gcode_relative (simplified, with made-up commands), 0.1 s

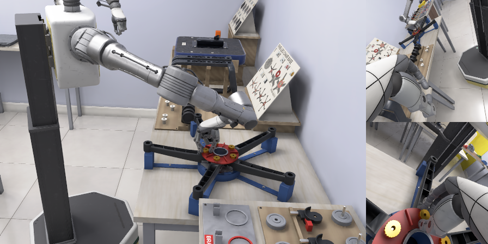R 465 -431 872, -1 -1 -100, -80 60 0, 17, tips 16 34 134, 26 67 135, 6 66 135, -11 44 66. L 365 579 1093, 0 0 -100, -17 99 0, 4, tips 17 -36 122, 19 -66 124, 7 -47 80, -11 -43 71. Base. Camera -117 -1516 1620, 36 81 -46, 92 -38 4

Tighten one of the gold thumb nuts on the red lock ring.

T1 G91 G1 X0.0 Y0.0 Z0.0 A0.0 B0.0 C-10.5 S1.8
T1 M100 (ring) 0.0 1.0 -0.8
T2 G91 G1 X0.0 Y0.0 Z0.0 A0.0 B0.0 C0.0 S3.6
